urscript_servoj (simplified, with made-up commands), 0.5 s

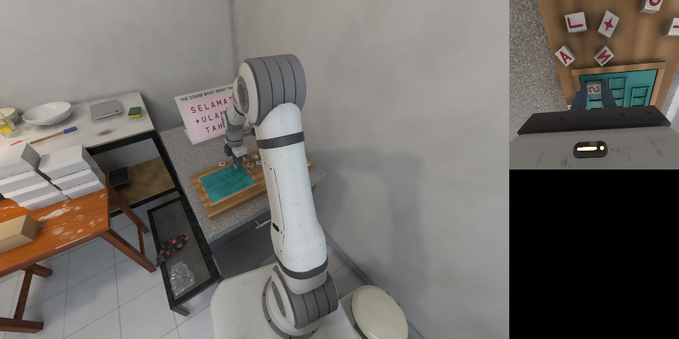R joints -3 29 104 0 47 79, 582 27 62, 0 0 -100, -97 -25 0, 25. Torso joints 474. Base. Head -17 46. Camera 1 126 637, 66 -20 -72, -29 -96 0
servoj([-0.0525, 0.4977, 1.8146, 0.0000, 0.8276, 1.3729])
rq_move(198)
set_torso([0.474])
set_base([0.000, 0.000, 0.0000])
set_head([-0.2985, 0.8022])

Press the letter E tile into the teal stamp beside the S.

servoj([-0.0526, 0.4940, 1.8129, -0.0001, 0.8328, 1.3731])
rq_move(163)
set_base([0.000, 0.000, -0.0001])
